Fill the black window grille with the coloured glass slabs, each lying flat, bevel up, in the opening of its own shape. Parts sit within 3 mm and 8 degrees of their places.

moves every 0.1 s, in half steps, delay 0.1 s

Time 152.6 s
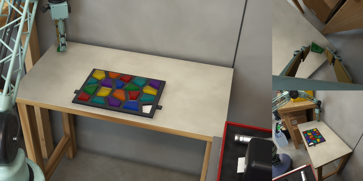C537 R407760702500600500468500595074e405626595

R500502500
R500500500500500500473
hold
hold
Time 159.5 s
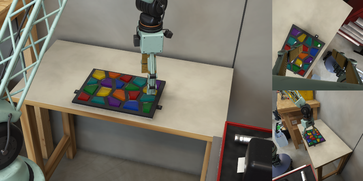C537 R515724574501600501513501401146e462551513

R501460498497500501524
R500476500
R499490502
R502498501
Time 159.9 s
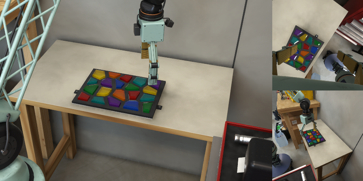C537 R515716574500600500513500401176e460549511

hold
R500500500
hold
hold
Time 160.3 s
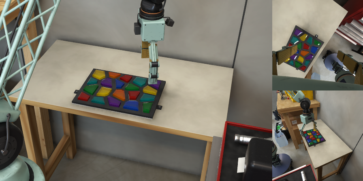C537 R515716574500600500513500401176e460549511

hold
hold
hold
hold
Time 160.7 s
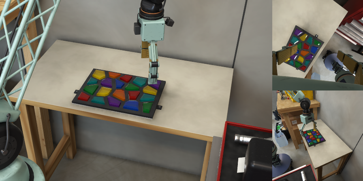C537 R515716574500600500513500401176e460549511

hold
hold
hold
hold
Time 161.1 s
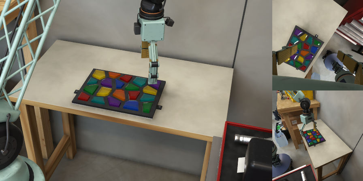C537 R515716574500600500513500401176e460549511

done
